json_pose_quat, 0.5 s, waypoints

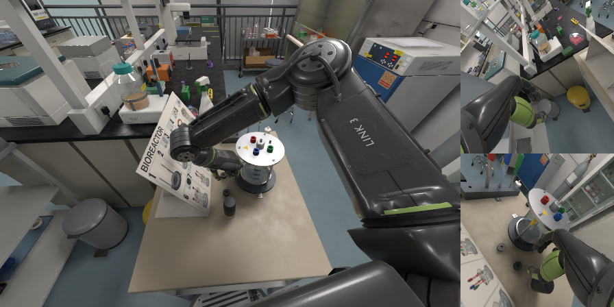R 433 -92 124, -1 -2 -100, 20 -98 2, 38, tips 15 20 124, 24 74 126, 7 73 125, -10 40 66, -22 39 59. L 425 387 425, 0 1 -100, -100 0 0, 32, tips 15 -23 124, 21 -71 125, 4 -70 125, -12 -71 121, -27 -72 109. Base. Head -15 46. Camera 101 -18 581, 67 -18 -72, -26 -97 0
{"right": {"position": [0.433, -0.092, 0.124], "rotation": [0.010, 0.995, 0.101, -0.004], "gripper": 0.038, "thumb": [0.015, 0.020, 0.124], "index": [0.024, 0.074, 0.126], "middle": [0.007, 0.073, 0.125], "ring": [-0.010, 0.040, 0.066], "little": [-0.022, 0.039, 0.059]}, "left": {"position": [0.425, 0.387, 0.425], "rotation": [0.004, -0.706, 0.708, 0.004], "gripper": 0.032, "thumb": [0.015, -0.023, 0.124], "index": [0.021, -0.071, 0.125], "middle": [0.004, -0.070, 0.125], "ring": [-0.012, -0.071, 0.121], "little": [-0.027, -0.072, 0.109]}, "base": [0.000, 0.000, 0.000], "head": [-0.260, 0.803]}

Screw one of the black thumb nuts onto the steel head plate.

{"right": {"position": [0.433, -0.091, 0.017], "rotation": [0.005, 0.992, 0.126, 0.001], "index": [0.023, 0.074, 0.126]}, "left": {"position": [0.424, 0.387, 0.425], "thumb": [0.016, -0.024, 0.124], "little": [-0.027, -0.073, 0.109]}, "head": [-0.257, 0.803]}
